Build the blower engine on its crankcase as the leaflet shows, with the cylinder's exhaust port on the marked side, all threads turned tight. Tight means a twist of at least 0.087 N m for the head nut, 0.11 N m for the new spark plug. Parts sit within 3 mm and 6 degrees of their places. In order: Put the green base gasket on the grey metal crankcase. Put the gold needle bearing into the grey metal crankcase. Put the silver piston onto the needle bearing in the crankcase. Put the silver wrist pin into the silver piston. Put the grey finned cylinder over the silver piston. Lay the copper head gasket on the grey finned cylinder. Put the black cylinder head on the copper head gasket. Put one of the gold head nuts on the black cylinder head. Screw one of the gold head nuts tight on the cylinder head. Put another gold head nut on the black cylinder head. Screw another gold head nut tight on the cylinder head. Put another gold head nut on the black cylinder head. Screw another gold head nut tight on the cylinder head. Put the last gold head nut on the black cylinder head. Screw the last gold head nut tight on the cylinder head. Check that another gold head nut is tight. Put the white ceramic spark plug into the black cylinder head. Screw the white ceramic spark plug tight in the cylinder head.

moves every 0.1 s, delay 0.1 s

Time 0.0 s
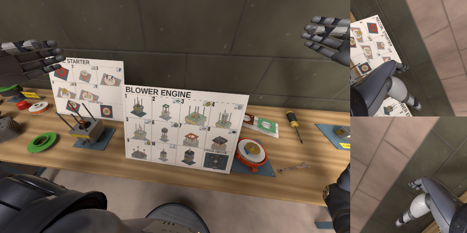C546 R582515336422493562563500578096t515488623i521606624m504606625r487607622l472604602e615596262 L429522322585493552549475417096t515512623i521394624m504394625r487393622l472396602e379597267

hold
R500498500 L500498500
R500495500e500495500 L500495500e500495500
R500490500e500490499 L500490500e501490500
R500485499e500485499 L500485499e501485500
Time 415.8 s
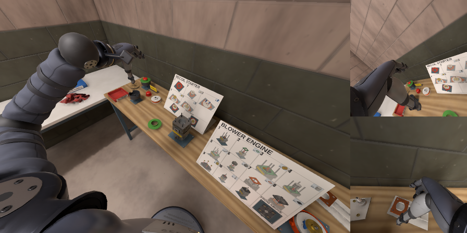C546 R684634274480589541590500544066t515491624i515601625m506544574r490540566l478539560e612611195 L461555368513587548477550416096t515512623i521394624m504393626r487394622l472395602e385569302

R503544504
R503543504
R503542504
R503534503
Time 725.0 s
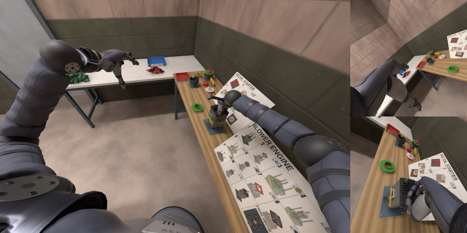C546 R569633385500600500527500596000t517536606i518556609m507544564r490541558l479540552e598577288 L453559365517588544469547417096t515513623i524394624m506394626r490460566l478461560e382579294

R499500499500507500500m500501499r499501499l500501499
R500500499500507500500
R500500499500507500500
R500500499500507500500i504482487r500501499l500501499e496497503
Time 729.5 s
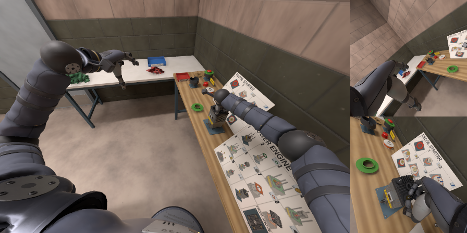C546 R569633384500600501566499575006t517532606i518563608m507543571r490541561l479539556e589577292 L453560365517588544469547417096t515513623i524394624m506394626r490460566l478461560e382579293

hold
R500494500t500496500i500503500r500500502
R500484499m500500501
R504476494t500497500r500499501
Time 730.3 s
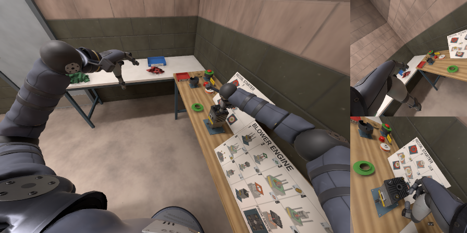C546 R574621378502600503566496575011t517528606i518565608m507543574r490540566l479539559e600572289 L453560365517588544469547417096t515513623i524394624m506394626r490460566l478461560e382579293

R530467461505498496500
R530466461505499496500
R530467461504499495500
R530470461504499496500e532485460
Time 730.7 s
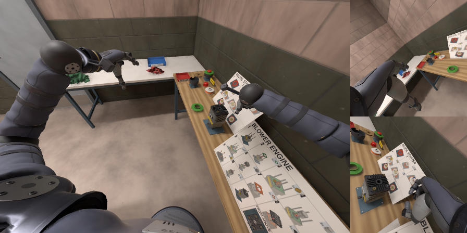C546 R587606362509599512563485576011t517528606i518565608m507543574r490540566l479539559e618567274 L453559365517588544469547417096t515513623i524394624m506394626r490460566l478461560e382579294

R531475461504499497500
R533483461502499498500
R534492462
R535502462499501500500
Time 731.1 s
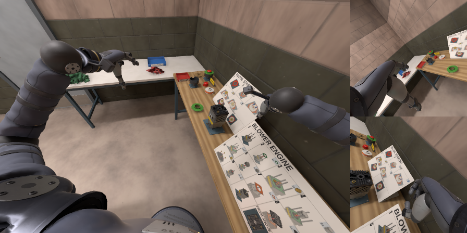C546 R601595345514597518561478576011t517528606i518565608m507543574r490540566l479539559e631562255 L453560365517588544469547417096t515513623i524394624m506394626r490460566l478461560e382579293

R536511462498502501500
R537517463497502503500
R538521463496502504500
R539523462495502504500
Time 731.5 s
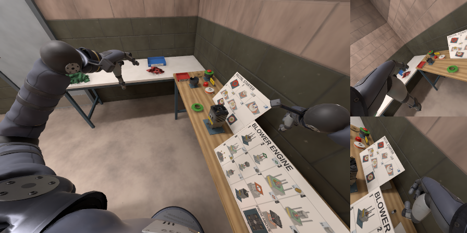C546 R617599329512598515563481575011t517528606i518565608m507543574r490540566l479539559e638562233 L453560365517588544469547417096t515513623i524394624m506394626r490460566l478461560e382579293

R538524462495502503500
R538524463496502503500
R538523463496502504500
R538524463496502504500
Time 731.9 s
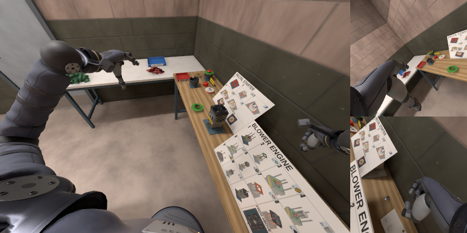C546 R633610312507599508566489574011t517528606i518565608m507543574r490540566l479539559e639559212 L453560365517588544469547417096t515513623i524394624m506394626r490460566l478461560e382579294

R536526464496502503500
R533529466497502503500
R528533469497502502500
R523539473498501501500
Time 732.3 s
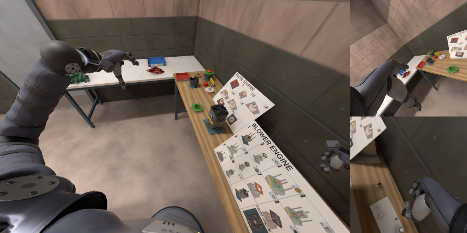C546 R649621296502600503569497573011t517528606i518565608m507543574r490540566l479539559e636554198 L453560365517588544469547417096t515513623i524394624m506394626r490460566l478461560e382579294

R518545476499500501500
R513549479499501501500
R509553482
R507552485500500500500
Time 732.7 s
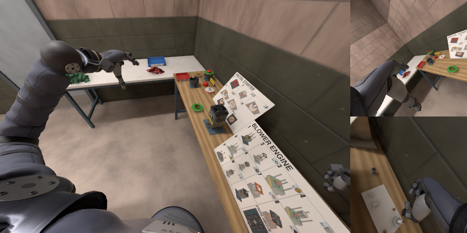C546 R658641285500600500570500572011t517528606i518565608m507543574r490540566l479539559e636554196 L453560365517588544469547417096t515513623i524394624m506394626r490460566l478461560e382579294

R506548486
R505539488
R503528492
R501517495
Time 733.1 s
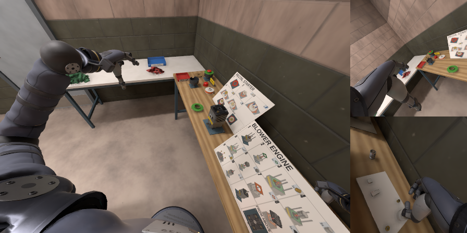C546 R661662278500600500570500572011t517528606i518565608m507543574r490540566l479539559e637559202 L453560365517588544469547417096t515513623i524394624m506394626r490460566l478461560e382579293

hold
hold
hold
hold
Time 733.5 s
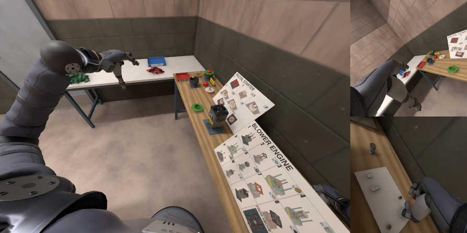C546 R661666277500600500570500572011t517528606i518565608m507543574r490540566l479539559e637561204 L453560365517588544469547417096t515513623i524394624m506394626r490460566l478461560e382579294

R501500500
hold
hold
R499500500
hold
